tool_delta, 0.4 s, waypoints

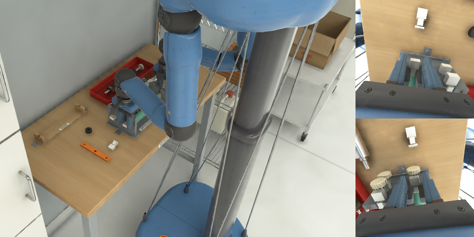R 37 1090 1353, 0 100 0, 83 0 -55, 34. L -111 1096 1130, 0 100 1, -84 -1 55, 34. Base. Camera 1992, 6 68 73, 100 -9 0

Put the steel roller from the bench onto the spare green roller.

R503498438500500500511 L499500458500501501500 B500500500
